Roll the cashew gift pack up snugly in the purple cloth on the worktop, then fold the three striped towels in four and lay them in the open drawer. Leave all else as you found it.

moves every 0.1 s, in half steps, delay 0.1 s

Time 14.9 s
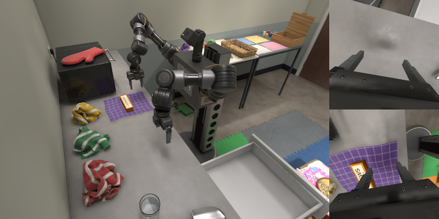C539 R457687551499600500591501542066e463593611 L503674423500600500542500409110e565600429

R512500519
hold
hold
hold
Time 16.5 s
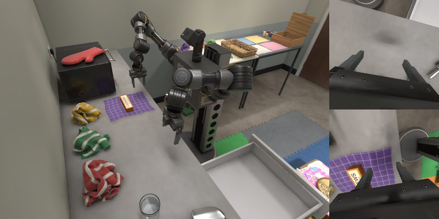C539 R460687556500600500591500542066e463592615 L512667416487599505543510410110e581599427

L540482482507500519500e576518491
L539484485508502521500e579526492
L540488487511504522500e579532492
L538492490512506523500e578538491
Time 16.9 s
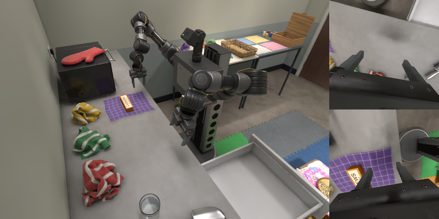C539 R460687556500600500591500542066e463592615 L520664413474596511540521411110e596603426

L535496494512508525500e575546490
L530498498513510527500e572556487
L525500506514512529500e566564485
L517504512512516530500e559570484
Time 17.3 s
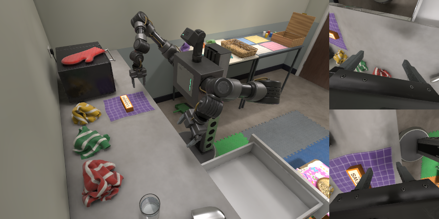C539 R460687556500600500591500542066e463592615 L527663412458588521529535411110e612613424

L508506516513518531500e550576484
L498506523512522534500e540582482
L491504531512524534500e530586479
L483502537511528535500e515588477
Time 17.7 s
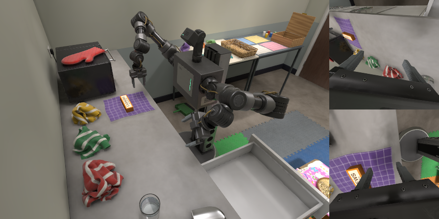C539 R460687556500600500591500542066e463592615 L528664415443575535508547412110e623628420

L475498544509530536500e501588475
L465500551511532535500e489590472
L456504555511532532500e467588469
L444514559516532528500e445592465
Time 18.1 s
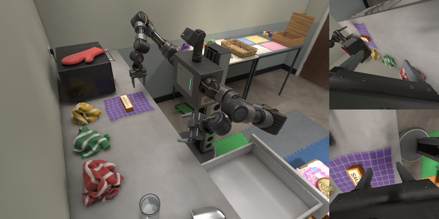C539 R460687556500600500591500542066e463592615 L523664424436557552478551417110e624645415

L432520565517530521500e423588462
L423522574518532514500e404574467
L416516588514534511500e387560469
L414508602508538507500e370540475
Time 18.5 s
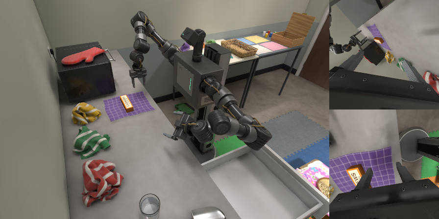C539 R460687556500600500591500542066e463592615 L510668437443542571454556431110e610663408

L416500615501540506500e361520484
L424494618496540504500e361496493
L434490624491540504500e362478501
L444490626486538503500e367460510
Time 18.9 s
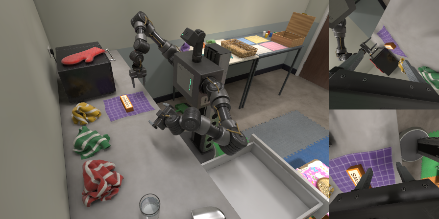C539 R460687556500600500591500542066e463592615 L493668460464539584435554447110e583667405

L456490622479536502500e373442518
L466492617473536500500e380426528
Re501500502 L476496610470534499500e390416539
L483500602467530501500e402408546
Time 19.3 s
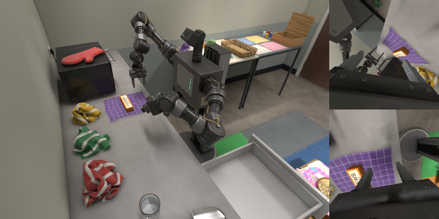C539 R460687556500600500591500542066e463592615 L485666485486552584422546458110e556657408

L489504590464526500500e413400554
L493512577462524501500e425400561
L497512562460520500500e438398569
L498514550458518501500e450398571
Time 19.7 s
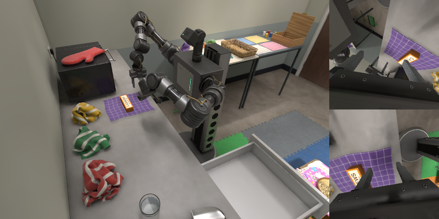C539 R460687556500600500591500542066e463592615 L483668502500572570415536463110e538637419

L499514538459514502500e461400575
L500514527459512502500e473406576
L498514514459508502500e482412576
L498512505462506503500e488418575
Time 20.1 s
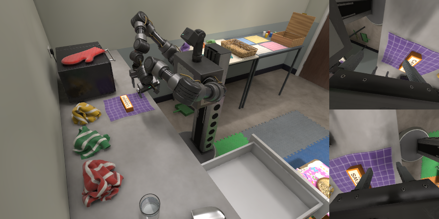C539 R460687556500600500591500542066e463592615 L483671509505589546411525462110e530618433

L497508499464504504500e493426572
L497506495466502503500e499436570
L497502490469502504500e501442566
L496500487470500503500e505450560
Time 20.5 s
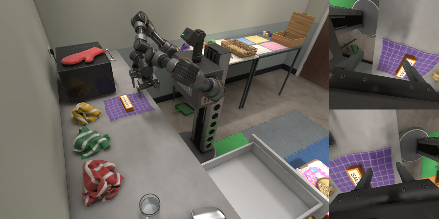C539 R460687556500600500591500542066e463592615 L482673509504597523409513460110e528603448

L496498487475500503500e506458553
L496498487479500503500e508464547
L498496487481500503500e508470539
L499498489486498503500e506478530
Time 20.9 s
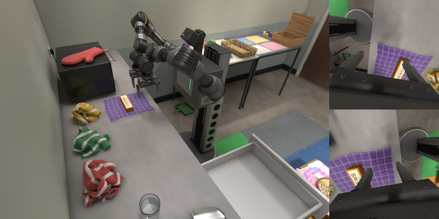C539 R460687556500600500591500542066e463592615 L481672506501600507409504459110e529594459

L498498492490498503500
L499498494494500501500
hold
hold
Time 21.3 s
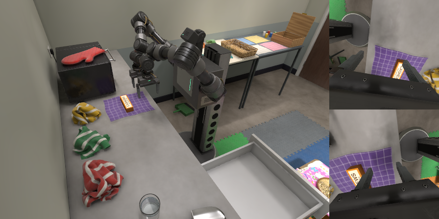C539 R460687556500600500591500542066e463592615 L481672505500600500409500458110e530591464

R501506502500500500497 L500510504500500500460
R502512504 L499522512500500500460
R504520507 L499538516500500500460
R504526509500500500497 L498550523500500500460
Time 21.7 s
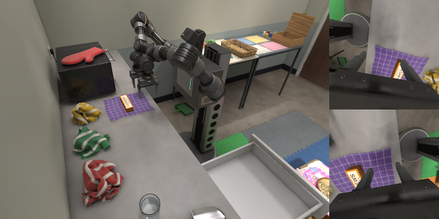C539 R460689556500600500591500542063e463592615 L481675506500600500409500458090e529592464

R506536513 L498564528500498500460
R506542513500500500497 L498574532500498500467e456534510
R505546511 L500582531e453538514
R504546507499500498497 L500582527
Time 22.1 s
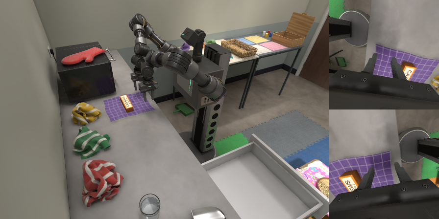C539 R461696559499600500591500542057e460596615 L480688512500600500410500457036e521597465

R502540504 L500574518
R500534500500500500497 L499562507
R500524500 L501546502
R502518499500500500497 L502534499
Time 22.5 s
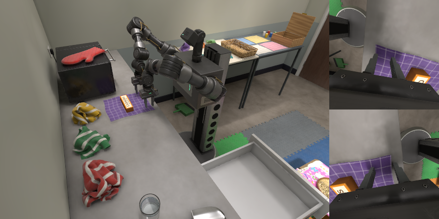C539 R461704559500600500591500542051e455600613 L480702515500600500410500457036e513606467

R502510499 L500518500
R501504502500500500497
hold
R500498500500500500497
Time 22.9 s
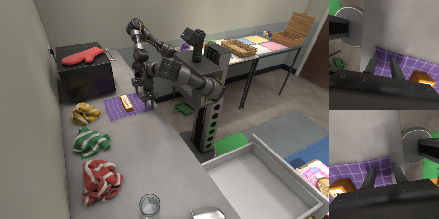C539 R462706559500600500591500542045e454602612 L480706515500600500410500457036e511609466

hold
R500500500500500500497
hold
R500500500500500500497
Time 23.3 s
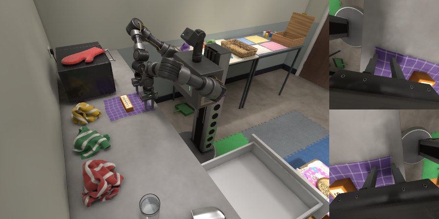C539 R462706559500600500591500542039e454602612 L480705515500600500410500457036e511609466

R500502500 L500502500
R502504499 L502504499
R500506500 L502506499
R500506500 L500506500
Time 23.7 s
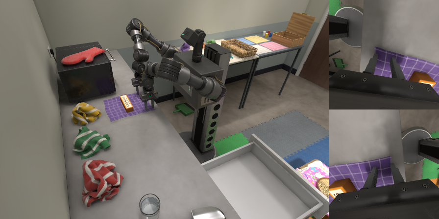C539 R462706559500600500591500542036e454602612 L480706515500600500410500457036e511609466

R500506500 L500506500
L500506500
R500506500 L500506500
L500506500
hold
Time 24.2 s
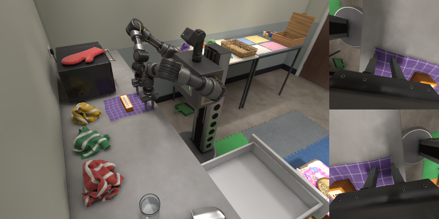C539 R462707559500600500591500542036e453603612 L480707515500600500410500457036e510610466

hold
R500506500500500500494 L500506500500500500494
R500504500
hold
R500504500500500500494 L500504500500500500494
hold
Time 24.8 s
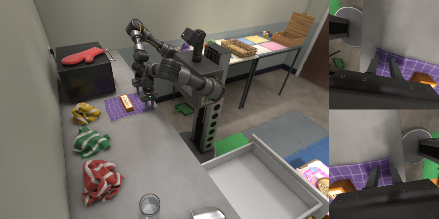C539 R462707559500600500591500542030e453603611 L480707515500600500410500457030e510610466

R498504501500500500494 L500504500498500501494
hold
R498506501500500500494 L499506498500500500494
hold
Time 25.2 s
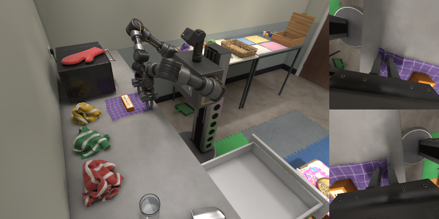C539 R462707559500600500591500542019e453603612 L481707515500600500410500457018e510610467

R500504500500500500496 L499504498500500500496
hold
R498506501500500500497 L500506500500500500497
hold
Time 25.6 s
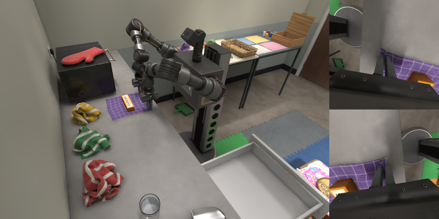C539 R462707559500600500591500542009e453603612 L480707515500600500410500457007e510610466

L500506500
R497504499
R498504501500500500497 L500506500500502500497
hold
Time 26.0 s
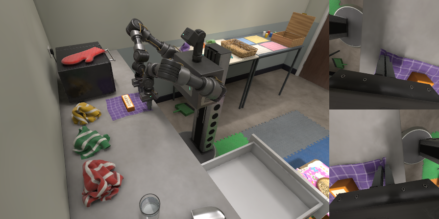C539 R462707559500600500591500542006e453603612 L480707515500600500410500457002e510610466

R500506500 L500504500
L500504500499500498504
hold
R498504501500500500504 L500506500
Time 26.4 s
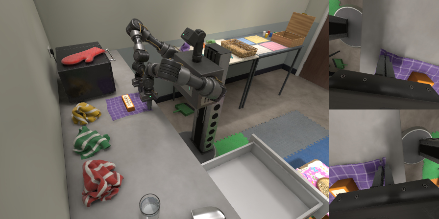C539 R462707559500600500591500542006e453603612 L480707515500600500409500458002e510610466

hold
hold
hold
R500506500
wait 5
R504500503 L505502502
R507496505 L511498504
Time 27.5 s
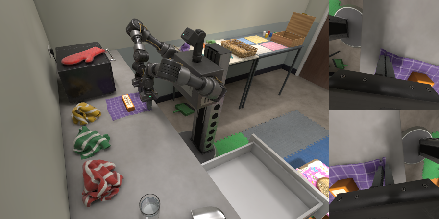C539 R462707559500600500591500542006e453603612 L480707515500600500409500458002e510610466

R515490508 L517494507
R521486512 L525488510
R531486514 L534486514
R537488517 L537486517
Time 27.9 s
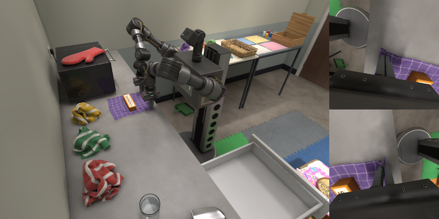C539 R465705561500600500591500542006e455601613 L484705516500600500409500458002e511609466

R540490518502500499500 L540488518
R540490518 L541490520
R538488519 L543492519
R533482517501500497500e520480513 L540490518502500499500
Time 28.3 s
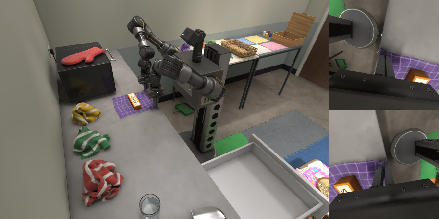C539 R473703565500600500591500542006e457599614 L492703520500600500409500458002e512606467

R515474508502500495500 L523478511503500496500
R496466497504500494500 L504466503504500494500e520478495
R482462491504500494500 L488460495504500494500e522480491
R477462489503500492500 L481462489503500492500e520484490
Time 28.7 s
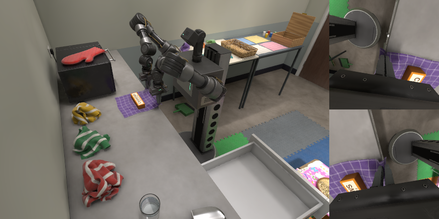C539 R475697566503600502591497542006e460595618 L496698522502600502409503458002e515603467

R474468488505500491500 L476466487505500491500
R471472487505500491500 L471468486505500491500
R468474485506500490500 L468472485504500489500
R467476483505500488500 L468474485504500489500
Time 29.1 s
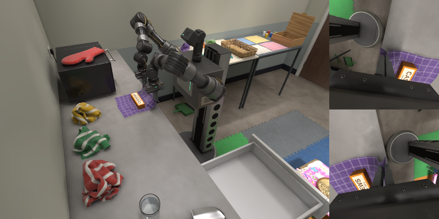C539 R470691563509599504590490542006e461594620 L491691519508600505410509458002e518601465

R465482484505500488500 L465480484505500488500
R463488485505500488500 L464484482505500488500
R464490482505500488500 L463490483505500488500
R463492483505500488500 L463492483505500488500
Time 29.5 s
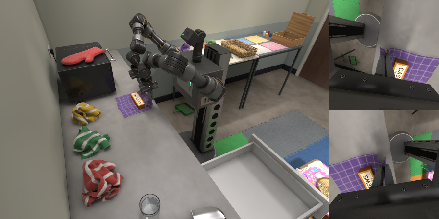C539 R463687560518598508589480541006e460595616 L484687516517598508411518459002e517601465

R463496483505500488500 L462494481505500487500
R463500485507500488500 L463498483506500486500
R463506485508500485500 L463504483506500486500
R464512482508500485500e483526448 L464512482508500485500
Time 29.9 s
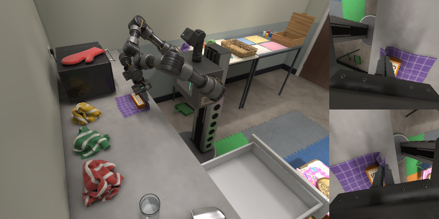C539 R455686557527596512587471540006e459597609 L476686513526596512413529460002e514603469

R467516483508500485500e482532446 L465516484507500483500
R468520485508500485500e483536444 L466520486507500483500
R470524488506500486500e487538442 L470524488506500486500
R474528488506500486500e490536444 L473528486506500486500
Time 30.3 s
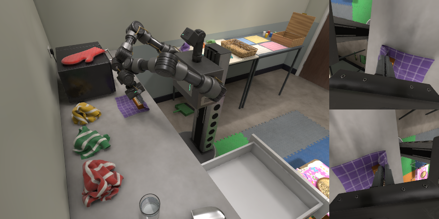C539 R448690553537591517583459538006e456603598 L469690509537591517417541462002e508607477

R479528490505498488500e494532447 L479528488505500488500
R484524490505498491500 L482524491504500489500
R488518495504500494500 L488518495503500492500
R492512497503500496500 L492514497
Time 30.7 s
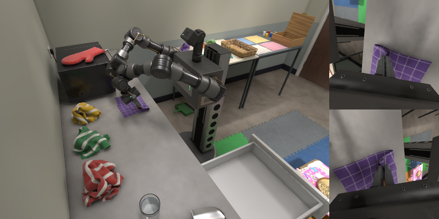C539 R444695551544587520579451537006e454609587 L465695507544587521421549463002e502613484

hold
R499502498
R500500500500500500500 L502500499
R500500500
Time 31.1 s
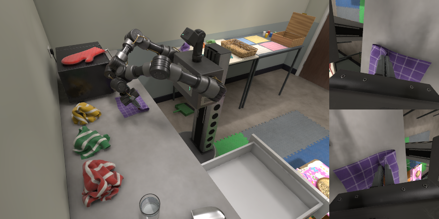C539 R443696551545587521579450537006e455611584 L464696507545587521421550464002e500616486

hold
R497500499 L497502499
R494502496499500503500 L494502496499500503500
R488504495496500506500 L488504495498500505500
R482508491495500509500 L482506491495500509500
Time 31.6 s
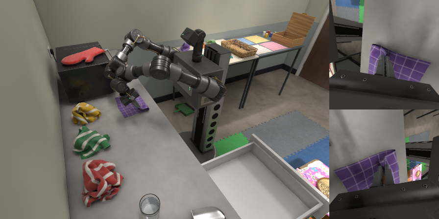C539 R443696551545587521579450537006e455611584 L463696507544587521421549463002e500616486

R480510492495500512500 L481512489495500512500
R483516493494500514500 L482516491493500512500
R488516495495500512500 L488518493495500512500
R491514495495500509500 L491514495495500509500
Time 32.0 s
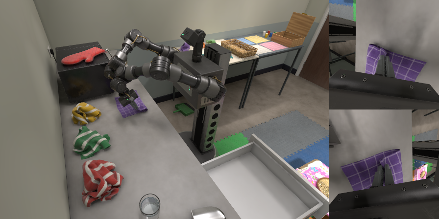C539 R439698549538591518582458539006e453612586 L460698505538591518418542462002e500616485

R494512496496500506500 L494510496496500506500
hold
hold
R498504501 L501502497500500500500
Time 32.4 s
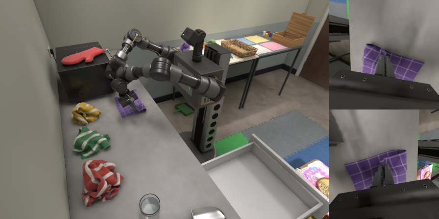C539 R438700548534593515584462540006e452612588 L458700505534593516416537461002e500617483

hold
hold
hold
hold
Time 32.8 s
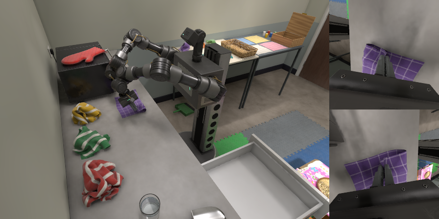C539 R438700548534593515584462540006e452612588 L458700505534593516416537461002e500617482

R500500500500500500500 L500500500500500500500
hold
hold
hold
R500500500 L500500500
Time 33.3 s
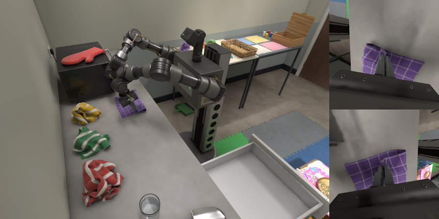C539 R438700548534593515584462540006e452612589 L458700505534593517416537461002e500617482

hold
hold
hold
R500502500500500500518 L500500500500500500522
hold
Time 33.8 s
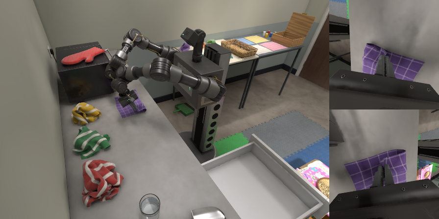C539 R438700548534593515584462540006e452612588 L458700505534593517416537461002e500617482

hold
hold
L500500500
hold
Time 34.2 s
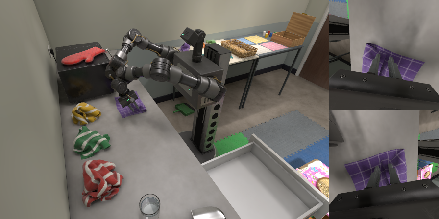C539 R438700548535593515584462540024e452612589 L458700505534593517416538461024e500617482

hold
R496498500499500503500 L496492496497500504500
R493494499500500504500 L490484489495500509500
R490486498497500508500 L488468484492500515500
